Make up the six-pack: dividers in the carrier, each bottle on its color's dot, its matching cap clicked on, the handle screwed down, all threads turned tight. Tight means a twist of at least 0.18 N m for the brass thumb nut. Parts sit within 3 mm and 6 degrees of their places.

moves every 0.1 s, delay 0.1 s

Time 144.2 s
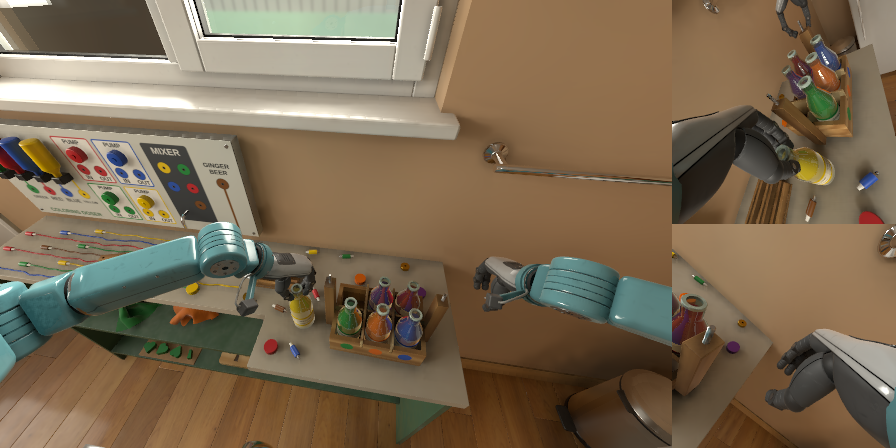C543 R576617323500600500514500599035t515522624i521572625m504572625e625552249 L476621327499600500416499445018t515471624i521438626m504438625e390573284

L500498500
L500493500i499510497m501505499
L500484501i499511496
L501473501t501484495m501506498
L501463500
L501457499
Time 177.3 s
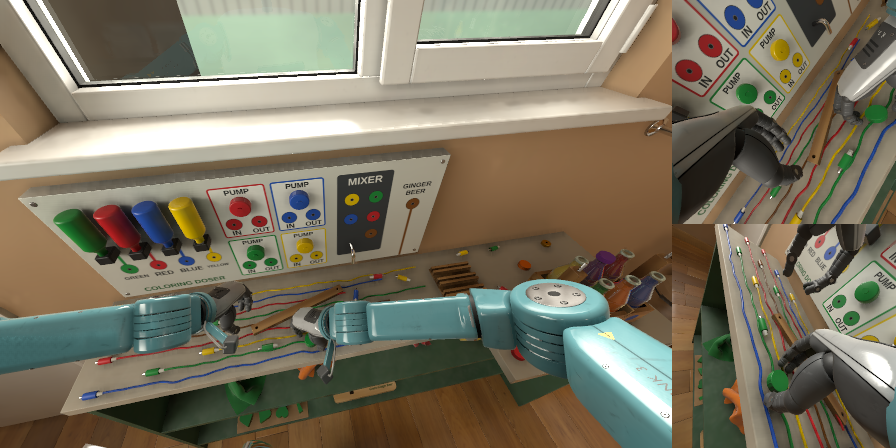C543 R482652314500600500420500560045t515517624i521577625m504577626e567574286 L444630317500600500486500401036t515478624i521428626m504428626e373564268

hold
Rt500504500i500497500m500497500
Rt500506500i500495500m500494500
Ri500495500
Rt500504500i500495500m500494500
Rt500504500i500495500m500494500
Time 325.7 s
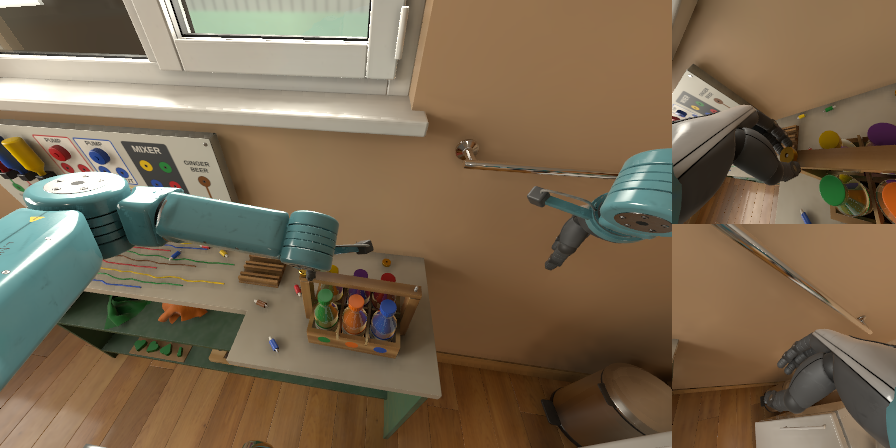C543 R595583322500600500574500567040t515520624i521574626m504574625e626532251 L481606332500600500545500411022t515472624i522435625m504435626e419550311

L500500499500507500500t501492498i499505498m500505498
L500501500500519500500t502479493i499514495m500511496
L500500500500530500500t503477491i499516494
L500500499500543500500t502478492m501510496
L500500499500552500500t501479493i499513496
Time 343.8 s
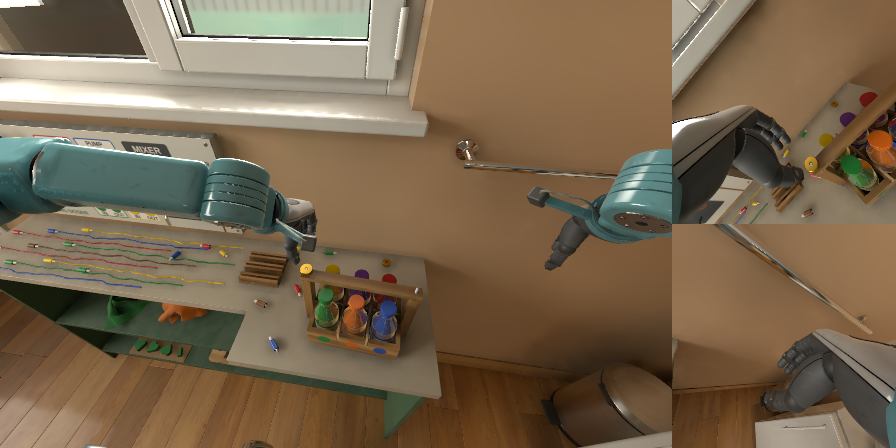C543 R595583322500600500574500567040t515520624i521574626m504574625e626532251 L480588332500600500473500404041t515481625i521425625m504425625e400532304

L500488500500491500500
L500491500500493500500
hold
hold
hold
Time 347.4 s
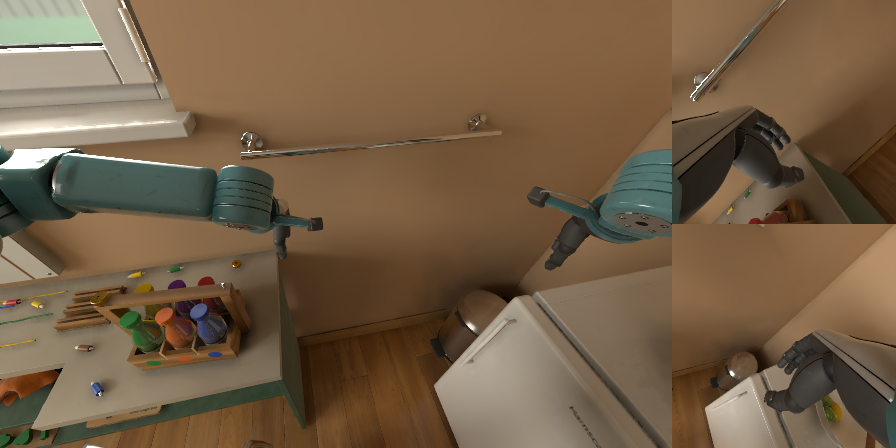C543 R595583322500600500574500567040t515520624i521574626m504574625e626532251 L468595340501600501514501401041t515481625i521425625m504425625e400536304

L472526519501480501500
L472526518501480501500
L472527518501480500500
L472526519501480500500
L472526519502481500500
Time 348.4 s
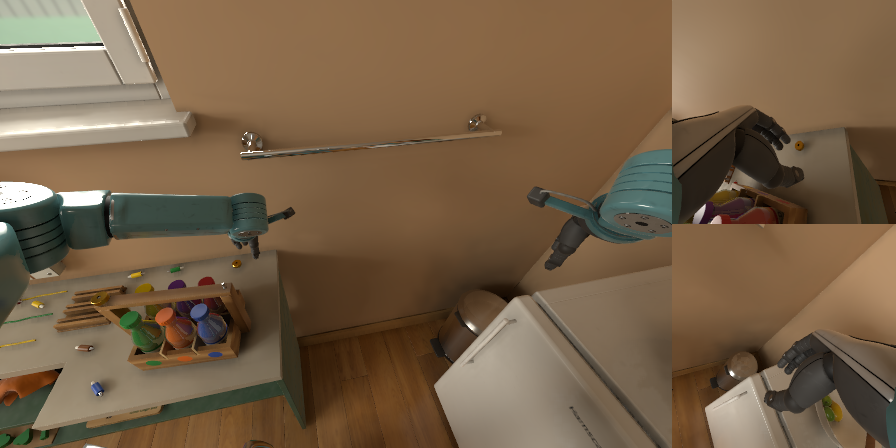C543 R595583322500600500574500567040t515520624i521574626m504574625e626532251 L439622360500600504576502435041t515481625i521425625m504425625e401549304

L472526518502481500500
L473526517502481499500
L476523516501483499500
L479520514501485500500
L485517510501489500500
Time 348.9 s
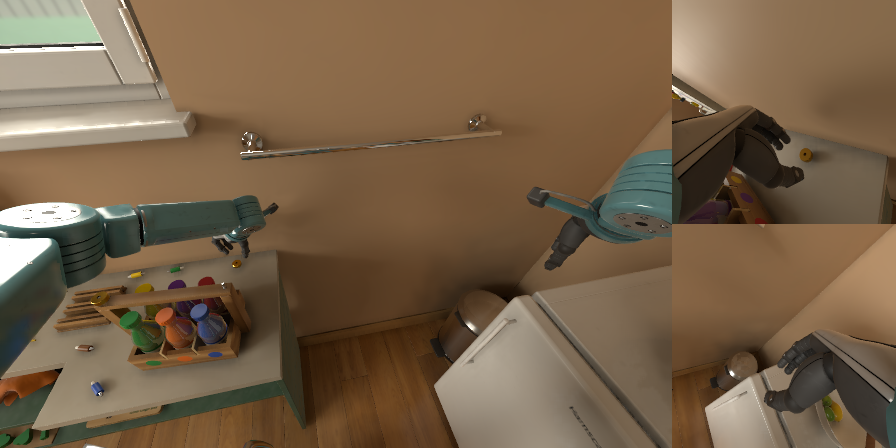C543 R595583322500600500574500567040t515520624i521574626m504574625e626532251 L425635369499600505593502464041t515481625i521425625m504425625e408558305

L491514506501494500500
L496508503501497500500
L499503501
hold
hold
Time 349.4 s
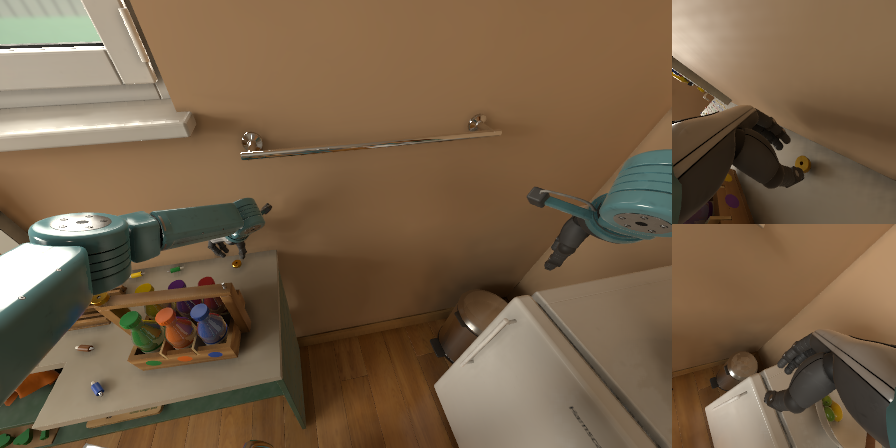C543 R595583322500600500574500567040t515520624i521574626m504574625e626532251 L421641372499600506597502475041t515481625i521425625m504425625e413562306

L499500500
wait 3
L499501501
L499503501
L499509500
L500515500
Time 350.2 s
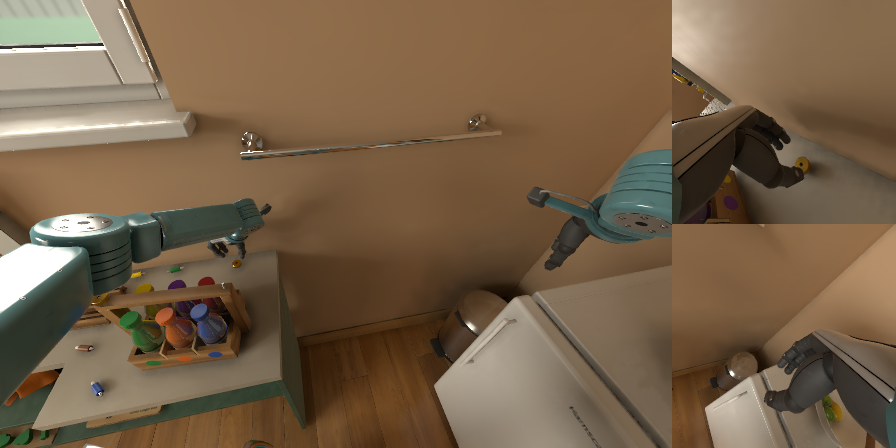C543 R595583322500600500574500567040t515520624i521574626m504574625e626532251 L420642372499600506597503475041t515481625i521425625m504425625e413562306

L500520500e512508501
L501520500
L500517500
L500513500
L500507500
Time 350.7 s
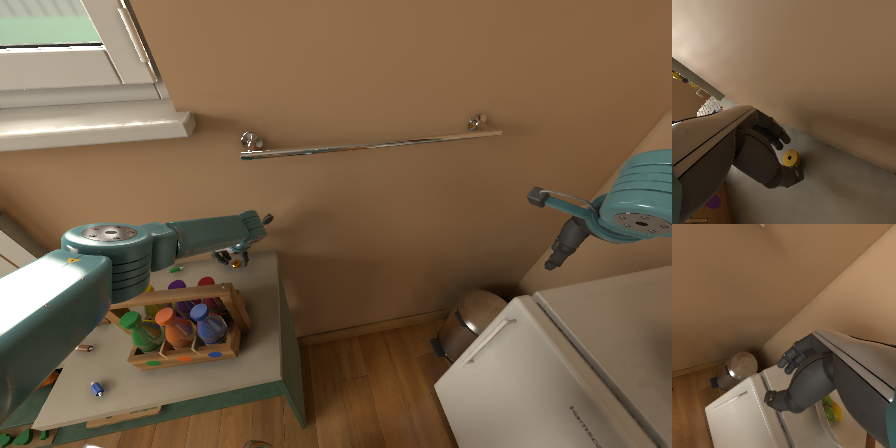C543 R595583322500600500574500567040t515520624i521574626m504574625e626532251 L420651372499600506597503475041t515481625i521425625m504425625e418567305

hold
L500501500
Lt500495500i500503500m500503500
Lt500492500i500505500m500505500
Li500505500m500505500
Lt500493499i500505500m500505500
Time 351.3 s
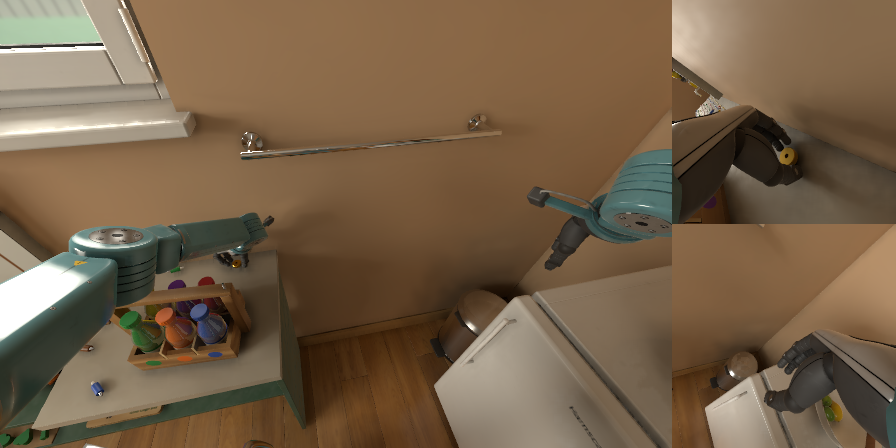C543 R595583322500600500574500567040t515520624i521574626m504574625e626532251 L420652372499600506597502475033t515476625i521429626m504429625e420568305

Lt500494499i500505500m500505500
Lt500499500i500505500m500505500
Lt500501500i500506500m500505500
Li500506500m500505500
Li500506500m500500499
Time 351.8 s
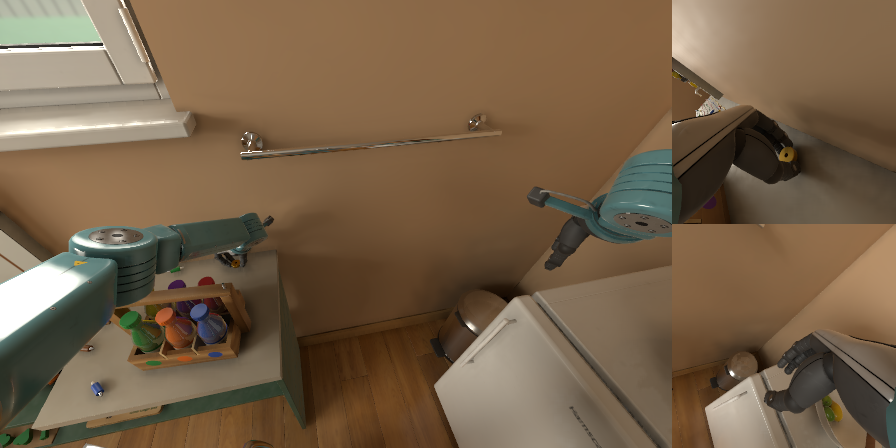C543 R595583322500600500574500567040t515520624i521574626m504574625e626532251 L420652372499600506597503475022t515473624i521436626m504436626e420568305

Lt500496499i500502499m500501499
Lt501489498i500504498m500502499
Lt502484496i499507497m500504499
Lt501488497i499506498
Li499507498m500504499
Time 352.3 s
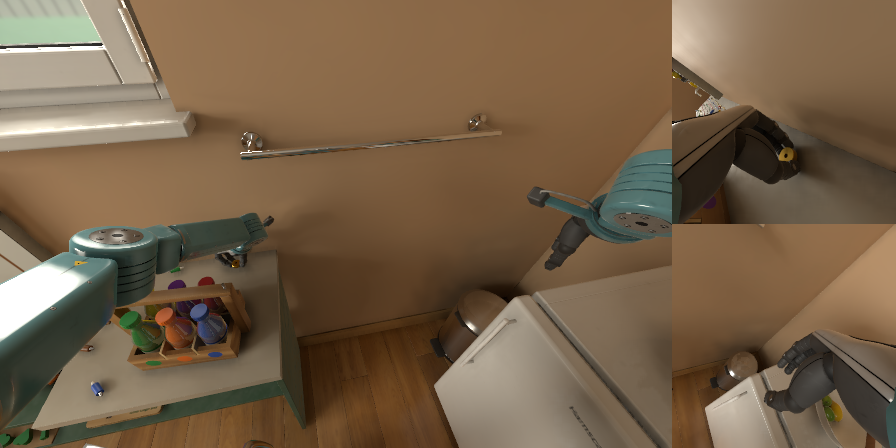C543 R595583322500600500574500567040t515520624i521574626m504574625e626532251 L420652372499600506597503475018t515471624i521438625m504437625e420568305

hold
hold
L500491498500501500500
L501481495499503500500
L502472489499506500500
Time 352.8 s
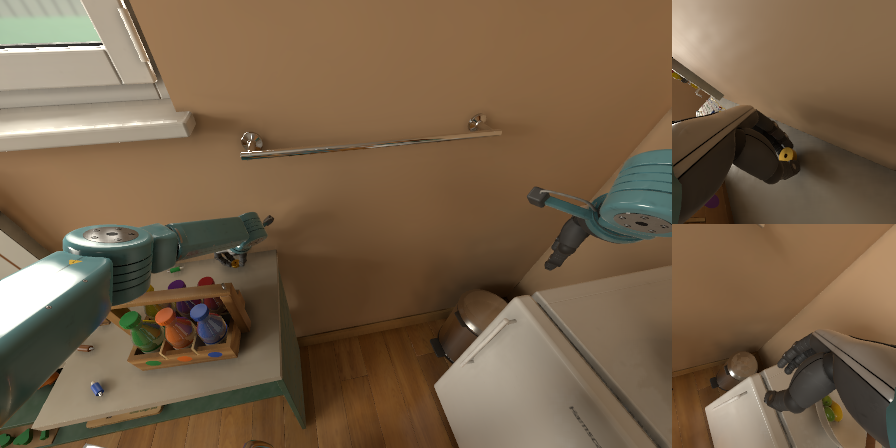C543 R595583322500600500574500567040t515520624i521574626m504574625e626532251 L420650371499600506597503474018t515471624i521438625m504437625e419567305

L504469481499510501500
L504464475499513501500t501489497i500508498m501505498
L505460472498515500500t501487496i500509497m501506498e460471488
L505456473498516500500t501485496i500510497e463470486
L504455476498517500500e467471485
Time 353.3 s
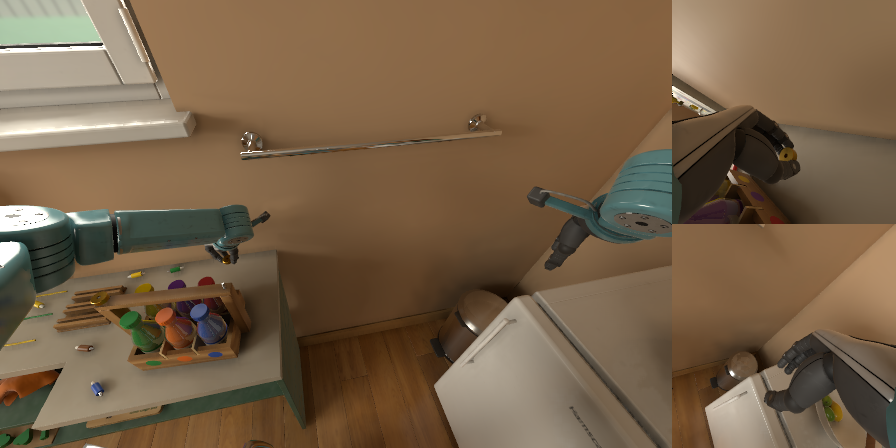C543 R595583322500600500574500567040t515520624i521574626m504574625e626532251 L423632360499600504589503454018t515471624i521439625m504437625e400555301

L503454482498518500500
L502453488497518500500
L500452496497517500500
L499454501498517500500
L499460503498515500500
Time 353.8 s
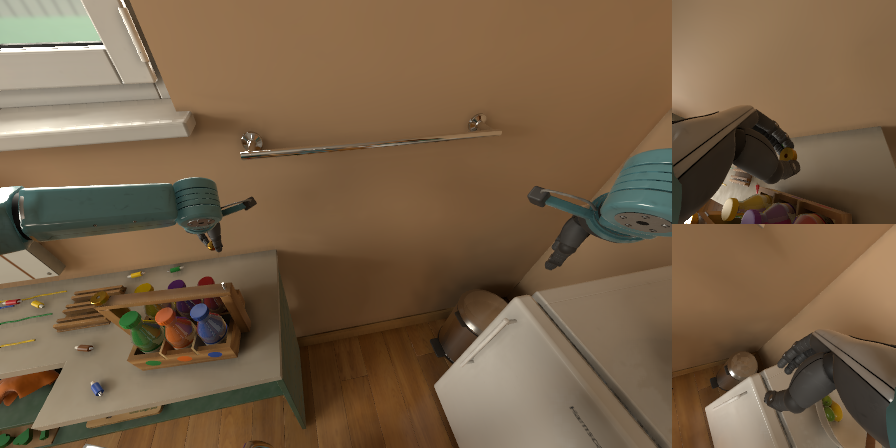C543 R595583322500600500574500567040t515520624i521574626m504574625e626532251 L423608354500600501571501429018t515471624i522439625m504437625e385542293

L499466504499513500500
L499474504499510500500
L499481503499507500500e497490496
L500489502499504500500
hold
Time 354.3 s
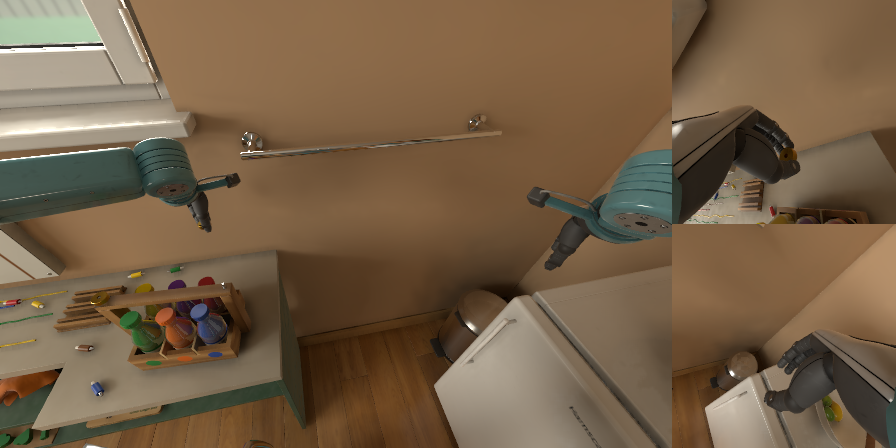C543 R595584323500600500574500567040t515520624i521574626m504574625e626532251 L423594355500600500556500417018t515471624i522439625m504437625e381537289

hold
hold
Lm500507497
B496502500
B485507499
B472513498
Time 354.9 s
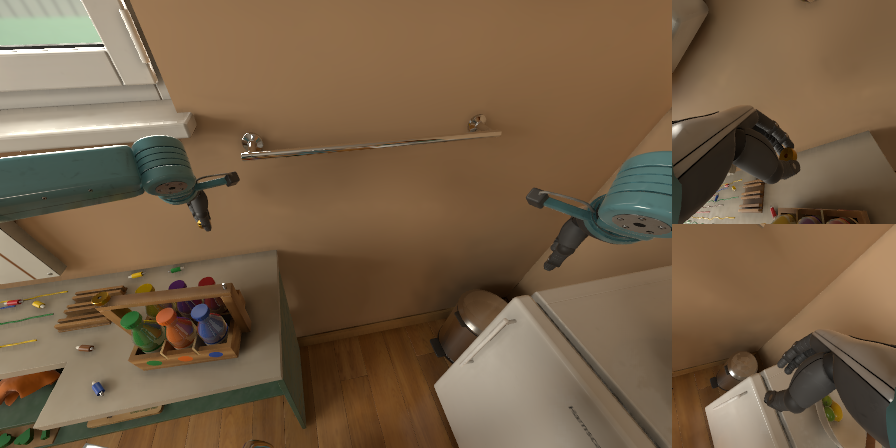C543 R595584322500600500574500567040t515520624i521574626m504574625e626532251 L423594355500600499555499417018t515471624i522439625m504437625e380536288

B464516497
B467514497
B480509499
L502501504500500500500
hold
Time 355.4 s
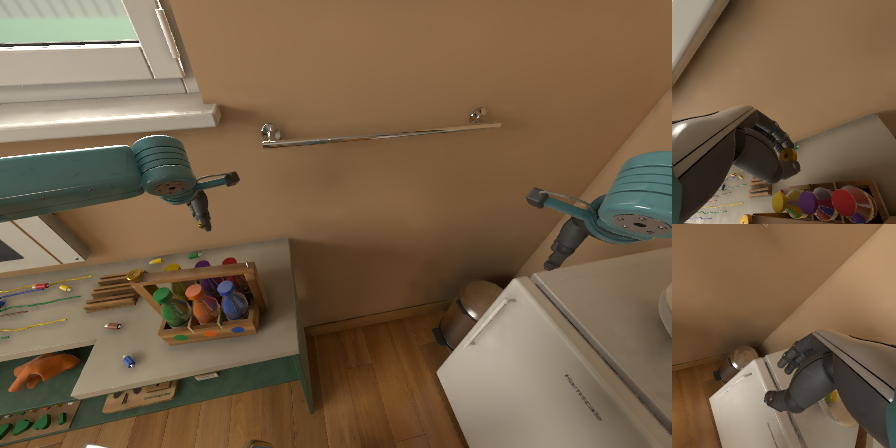C543 R595583323500600501574499567040t515520624i521574626m504574625e627532253 L423593356500600500555500417018t515471624i522439625m504437625e381536290

hold
L500499498
hold
hold
hold
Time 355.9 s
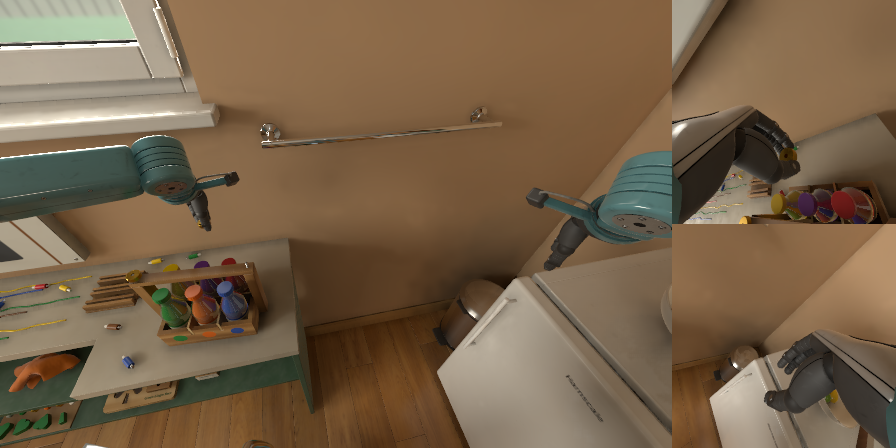C543 R595584323500600500574500567040t515520624i521574626m504574625e626532252 L423594356500600500556500417018t515471624i522439625m504437625e380536289

L507500495500497500500
L515501488501495500500
L524502482502492499500
L529503479502490499500
L534503476501489499500
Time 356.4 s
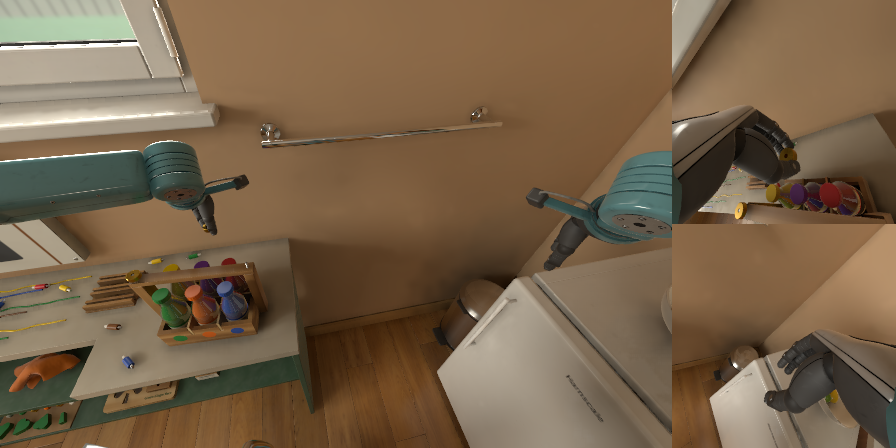C543 R595584323500600500574500567040t515520624i521574626m504574625e626532251 L429594351501600501561501421018t515471624i522439625m504437625e383536291

L536503474501488499500e525503522
L533503476502488499500e526504521
L528504480501490499500e524504518
L519507486500494499500
L510508492500497499500
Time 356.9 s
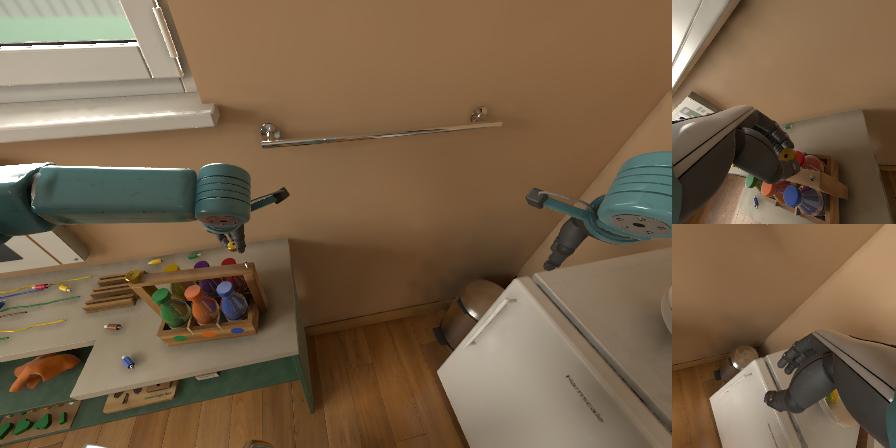C543 R595584323500600500574500567040t515520624i521574626m504574625e626532251 L445596340502600505575502434018t515471624i522439625m504437625e394539301

L504507496
L501503499500499500500
hold
hold
hold
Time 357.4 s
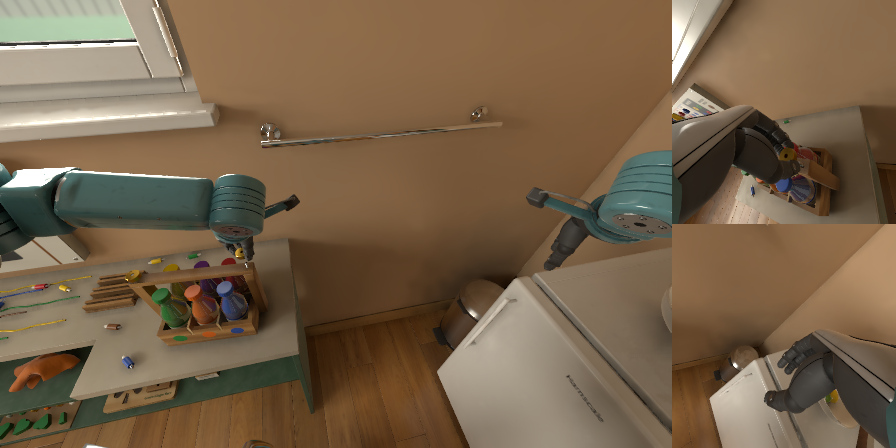C543 R595584323500600500574500567040t515520624i521574626m504574625e626532251 L448598337502600505578501437018t515471624i522439625m504437625e397540302

L500502500
L500505500499500500500
L500509500
L500512500
L500513500
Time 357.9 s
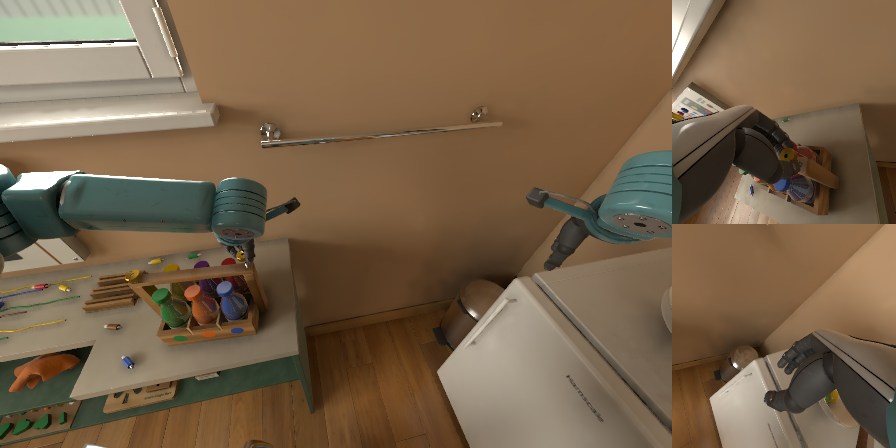C543 R595584323500600500574500567040t515520624i521574626m504574625e626532251 L448601337502600504578501437018t515471624i522439625m504437625e397541302

L500511500
L500507500t502485496i499508497
hold
hold
hold
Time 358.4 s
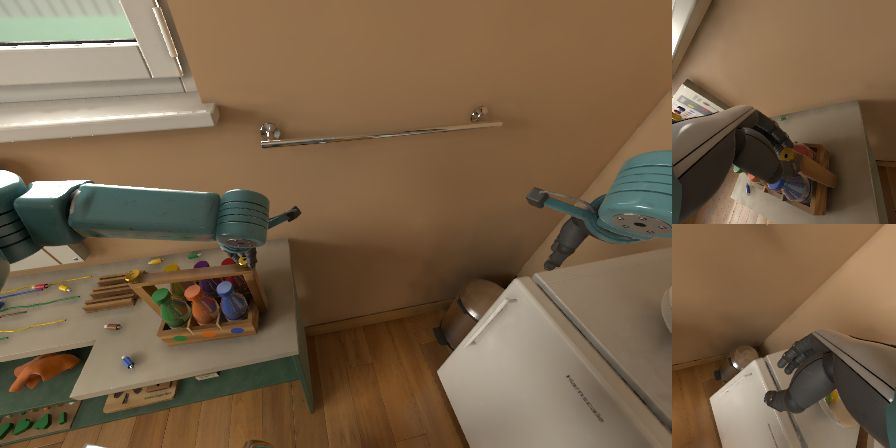C543 R595584323500600500574500567040t515520624i521574626m504574625e626532251 L448605337502600504578501437018t516471624i522439625m504437625e397544302

hold
L500500500
L500501500499500500500
L500504500
L500505500
L500504500
hold
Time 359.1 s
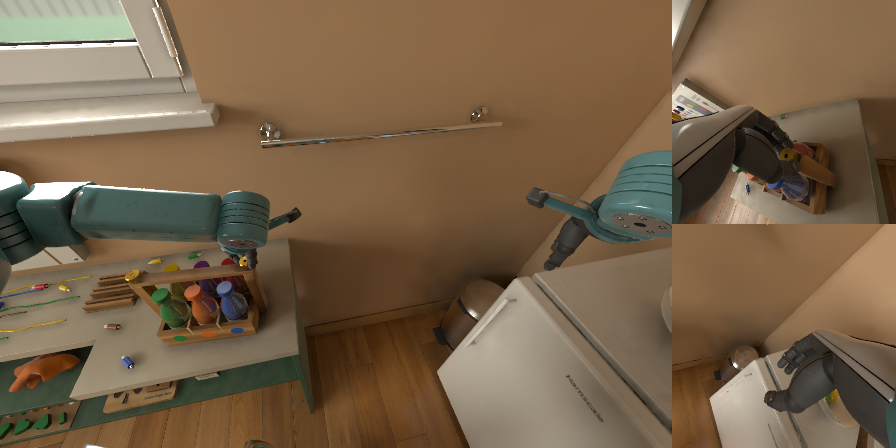C543 R595584323500600500574500567040t515520624i521574626m504574625e626532251 L448606337502600503578500437018t516471624i522439625m504438625e398544303

hold
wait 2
L500501500498500501500
L500501500497502502500
L500501500497508502500
L500501500499517501500e492493495
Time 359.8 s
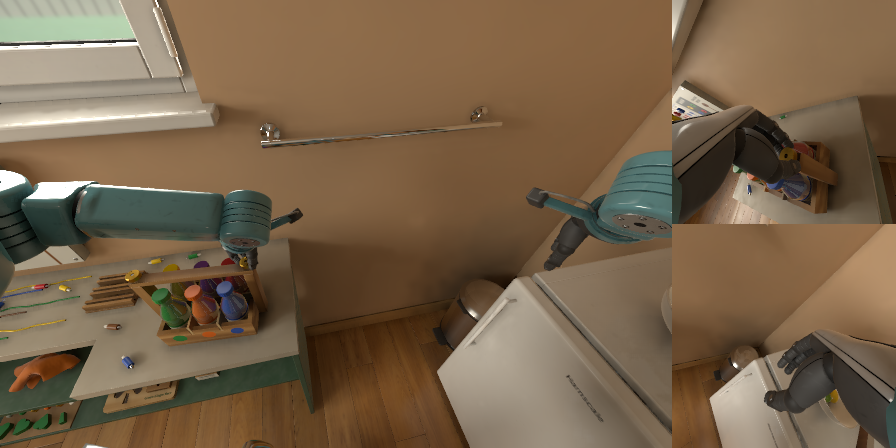C543 R595584323500600500574500567040t515520624i521574626m504574625e626532251 L448606337501600500576500435018t516471624i522439625m504438625e398544303

L500501500500529500500
L500501499500540500500
L500501499500545500500t499485495i499508498
L501501499500545500500
L500501499500545500500e470493470
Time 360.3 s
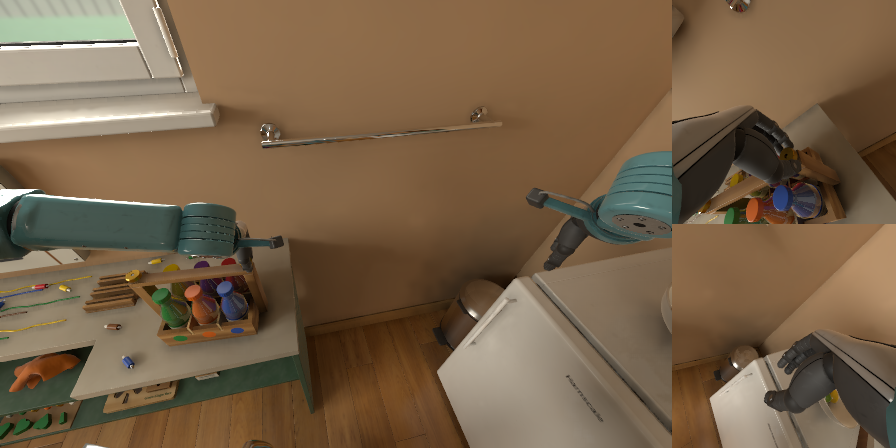C543 R595584323500600500574500567040t515520624i521574626m504574625e626532251 L448607337500600500526500403018t517471624i521439625m504438624e388541295

L500501499500546500500
L500501498500546500500
L499502498499545499500
L499502498499542499500e490489487
L499501499500539499500
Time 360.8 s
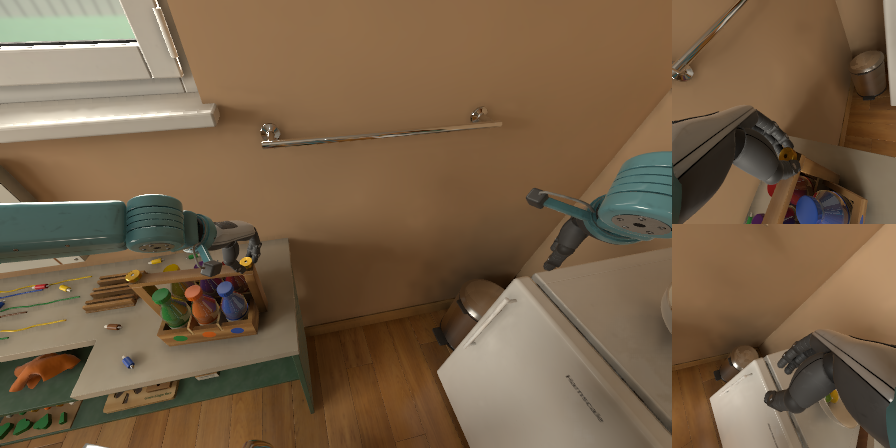C543 R595584323500600500574500567040t515520624i521574626m504574625e626532251 L448607336500600500449499414018t516470624i521439625m504438625e375538282

L499501499500536500500t499486496m501507497
L499501499500534500500
L499501500500534500500
L498501500499537500500e508511511
L498501500499542500500
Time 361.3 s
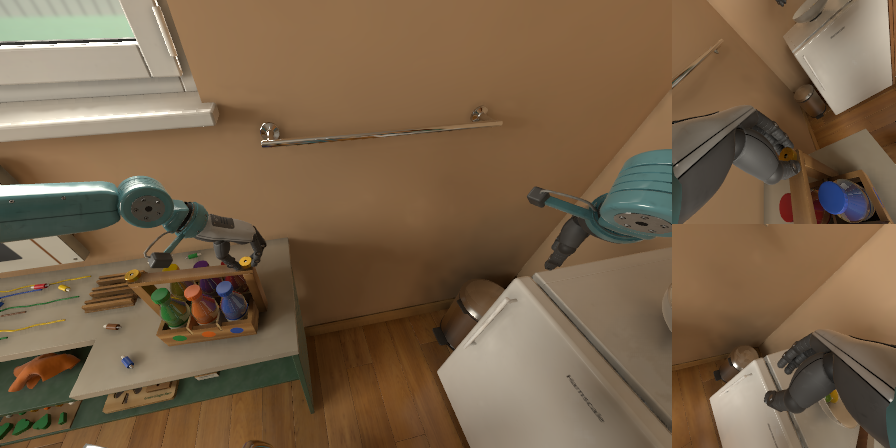C543 R595583323500600500574500567040t515520624i521574626m504574625e626532251 L448606336500600500408500461018t515471624i521439625m505438624e375534282

L498501499499545500500
L499501500500546500500
L499501500500546500500
L499501500500545500500e529504527
L499501500500545500500
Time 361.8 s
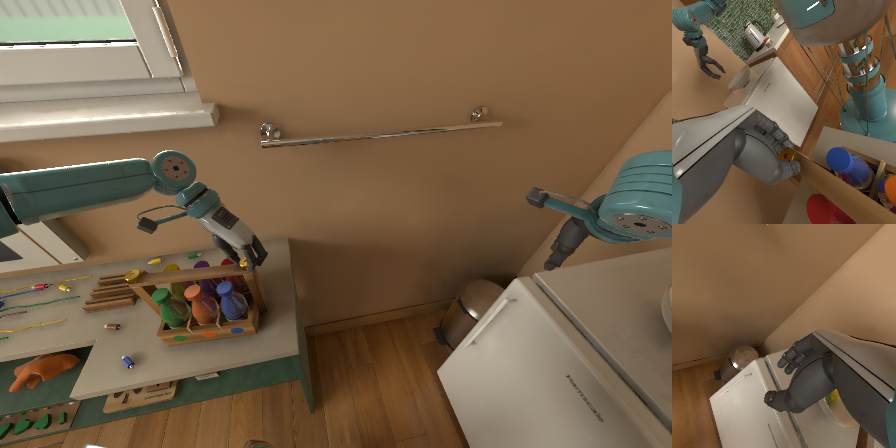C543 R595584323500600500574500567040t515520624i521574626m504574625e626532251 L448606336500600500408500538018t515471624i521439625m505437624e384540293

L499501500500545501500
L499501501500546501500e535501524
L499501501500545501500e535496522
L499500501500537501500
L500500500500527501500
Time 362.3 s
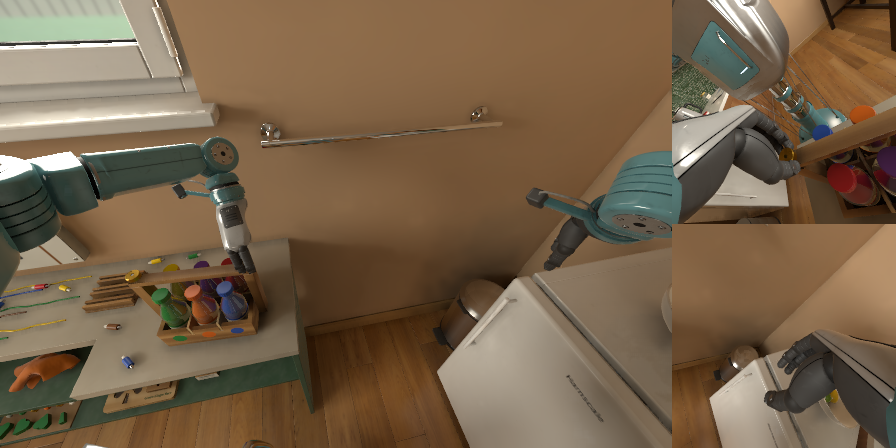C543 R595584323500600500574500567040t515520624i521574626m504574625e626532251 L447606336501600500462500593018t515471624i521439625m505438624e401541305

L500501500500516500500
hold
hold
L500500500500498501500t500487497i500506498m500506498
L500500500500495501500t500495499i500503499m500503499
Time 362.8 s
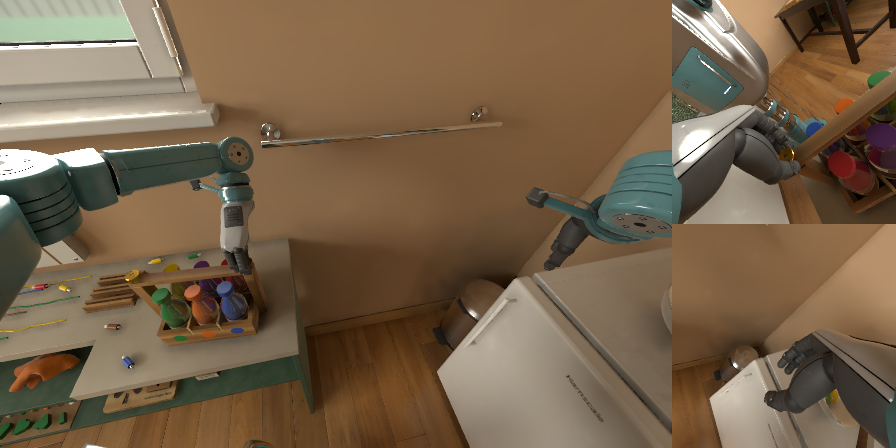C543 R595584323500600500574500567040t515520624i521574626m504574625e626532251 L447607336500600500481500598018t515471624i521439625m505438624e406541308

L501500500500489500500t500501500i500499500m500499500e494497497
L501499501500482500500m500499500
L501499501501470500500t500501500i500498500m500498500
L501500500501458500500t500502500i500498500m500498500
L501500499500449499500t500504500i500495500m500496500e461497475
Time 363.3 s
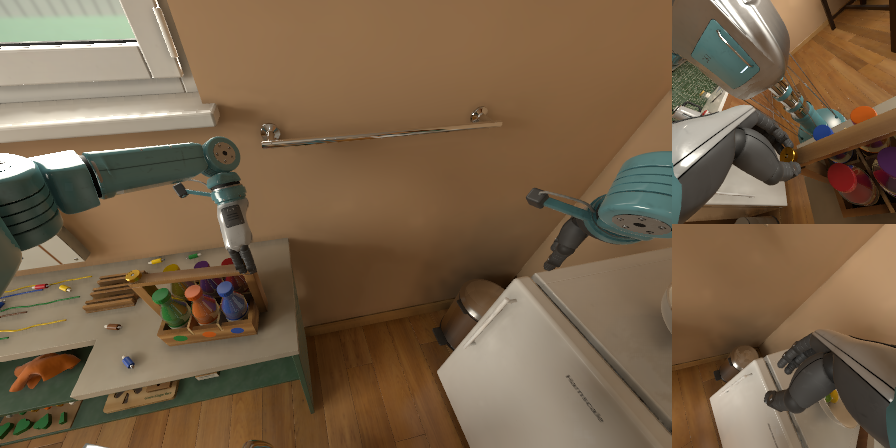C543 R595584323500600500574500567040t515520624i521574626m504574625e626532251 L447606336499600500449499586023t515473624i522437626m504435625e402540305

L501500500500445499500i499493500m500495500
L500499500500443500500m500497500
L500500499500443500500i500497500e464493466
L500500499500447499500
L501500499501453499500t501500500i500501500e478488474
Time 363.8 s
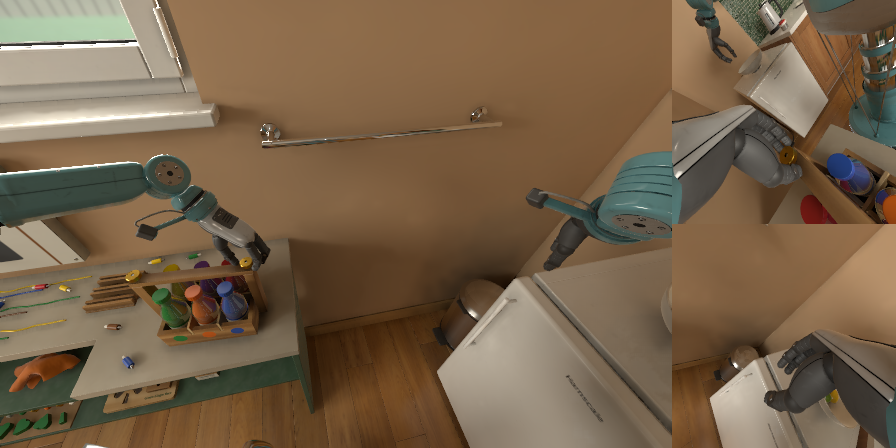C543 R595584323500600500574500567040t515520624i521574626m504574625e626532251 L448607336499600500400499505032t515477624i521430626m504431625e382538290

L501500500501458500500
L501499500500462500500
L501500499499464499500
L501500499500465499500e495508492
L502500500500463500500e496516495
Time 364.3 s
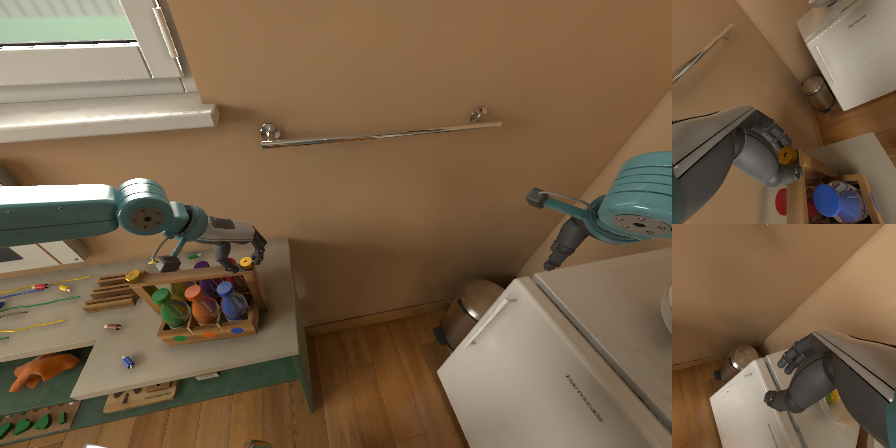C543 R595584323500600500574500567040t515520624i521574626m504574625e626532251 L448607336499600499421499439031t515477624i521430626m504431625e375534281

L500500502500460500500e501522500
L500499503501457500500
L500499502501451500500
L501499502501445500500
L501500503501441500500
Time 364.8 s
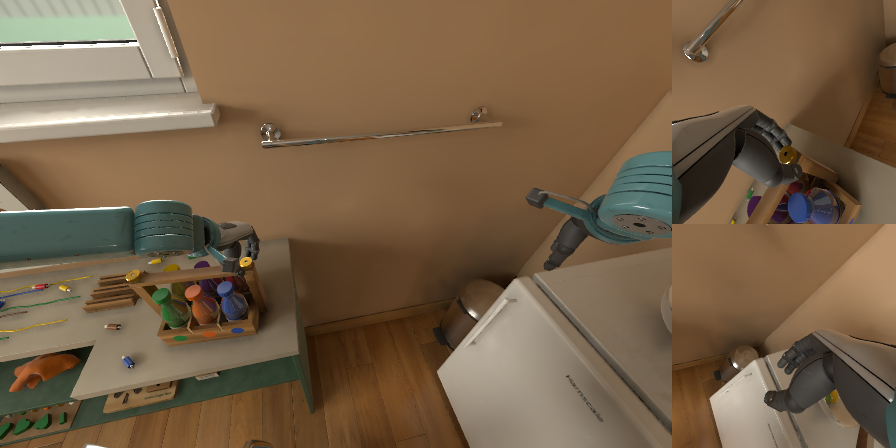C543 R595584323500600500574500567040t515520624i521574626m504574625e626532252 L448606336500600499486499401031t515477624i521430626m504431625e377542284

L501500502501442500500t500497500i500504500m500503500
L500500501500448501500t500495500i500506500m500504500e539510533
L500501500500457501500i500506500m500504500
L500500500500469501500t499496500i500501500m500504500e525504517
L500501499499480501500t499500500i500503499m499500500e515499511
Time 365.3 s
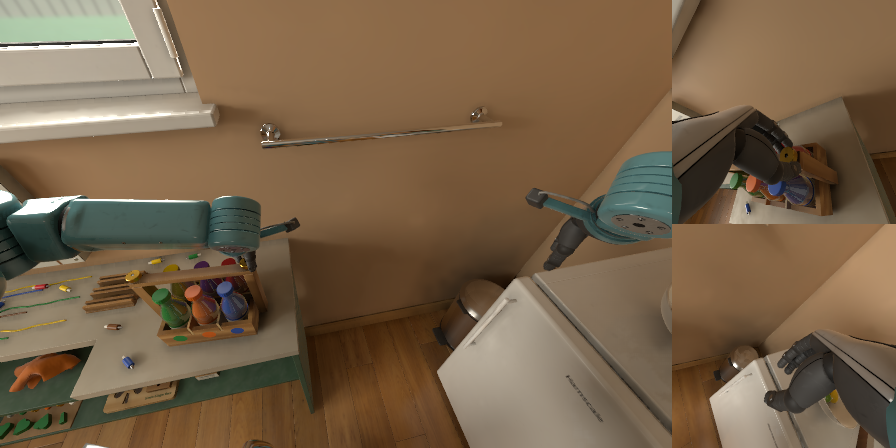C543 R595584323500600500574500567040t515520624i521574626m504574625e626532251 L448606337500600501568500427023t516472624i521435626m504434625e394548300

L500500500499493500500t501484495i499513496m500504498
L500500500500504500500t503471488i499522492m500509496e499490501
L500500499500516500500t504469487i499522491m501510496
L500499499500526500500t502478492i499517494m500507498
L499500499500539500500t502477491i499518493m500508497
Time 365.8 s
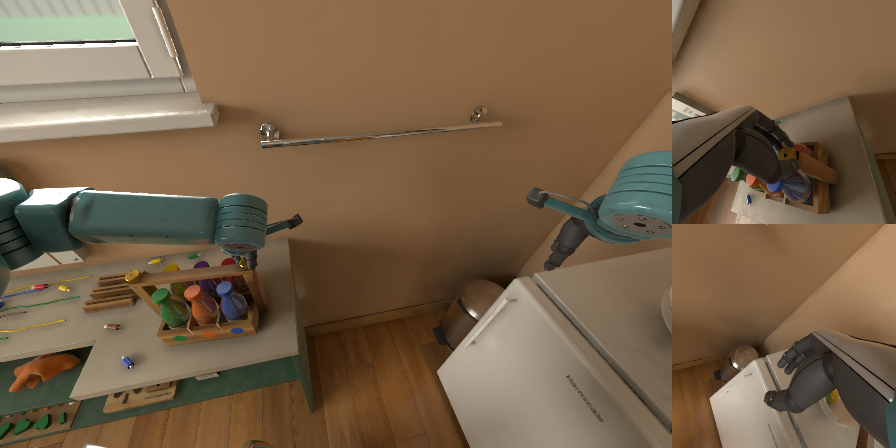C543 R595584323500600500574500567040t515520624i521574626m504574625e626532251 L448606337500600500566500425017t516468623i521437625m504436624e396546302

L499500499500549500500t502476491i499519493
L499500498500553500500t502475490m501508497
L499500499500554500500t502477491i499517493m501507497
L499500499500553500500t502479492i499515494m501506497
L499500499500552500500t501482494i499514495m500505498
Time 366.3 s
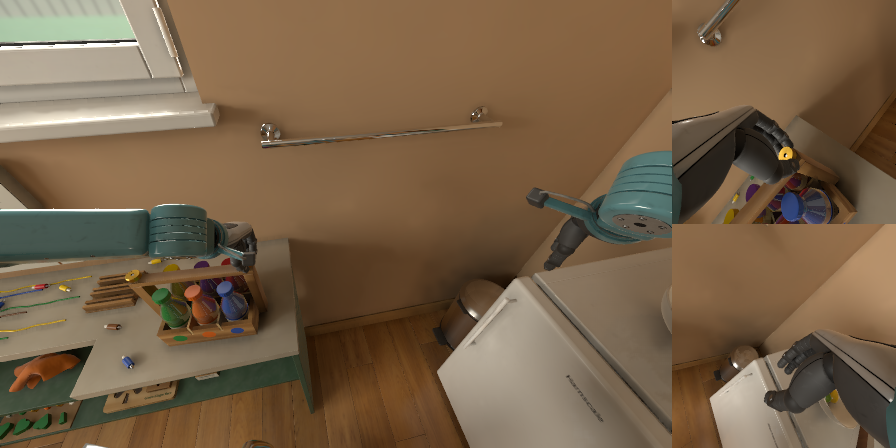C543 R595584323500600500574500567040t515520624i521574626m504574625e626532251 L449607336500600499487499401017t516469623i522438625m504436624e380542287

L499500499500547500500i499513496
L498500499500542499500t502481493i498514495m500506498
L498500500500539499500e498492498
L499500501500537499500
L499500501500537500500
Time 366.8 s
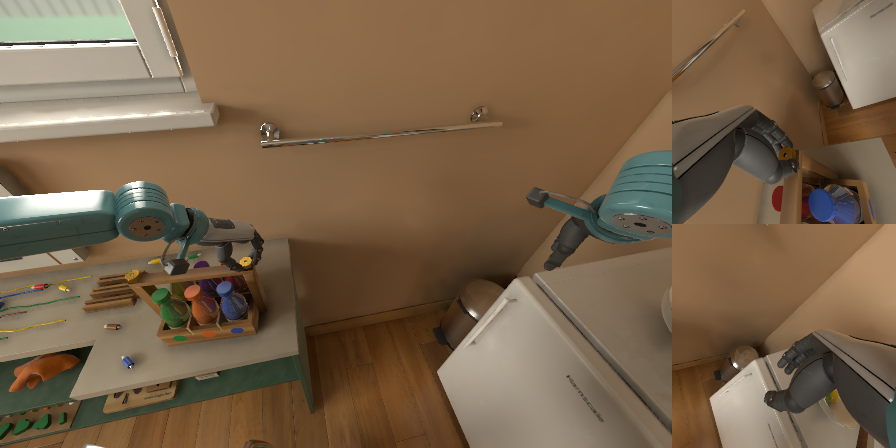C543 R595584323500600500574500567040t515520624i521574626m504574625e626532251 L448606336500600499421499439017t516469623i521437625m504436624e374539280

L499500501500538500500
L499499501500542500500e514501519
L499499501500546500500
L500499501500550500500
L500500501500552500500
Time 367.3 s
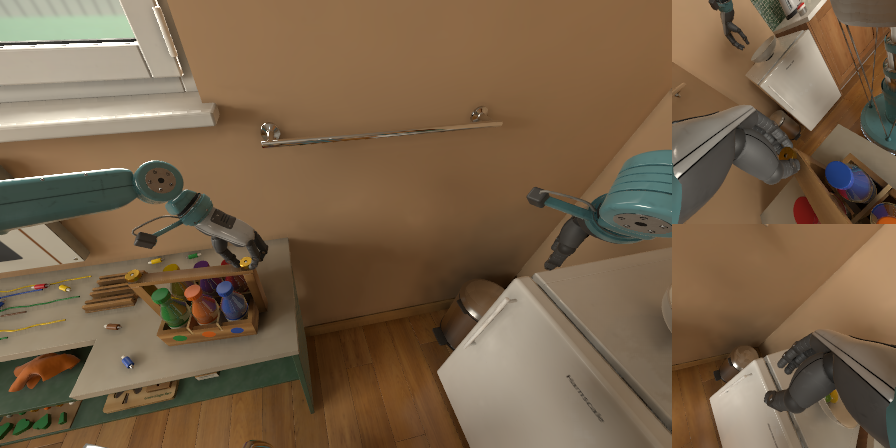C543 R595584323500600500574500567040t515520624i521574626m504574625e626532251 L447606336499600500400499508017t516469623i520437625m504436624e379539287

L500499501500554500500e536504532
L501499501500554500500t499481493i500515495
L501499501500554500500
L501499501500552501500e540500525
L502499501500542501500
